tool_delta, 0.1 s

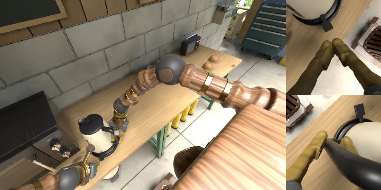R -173 651 298, -23 90 -37, -95 -12 28, 22. L -251 629 173, 1 89 45, 100 0 -3, 0. Camera 793, -4 73 68, 100 6 0

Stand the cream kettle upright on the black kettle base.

R497498509495500498478 L500501499
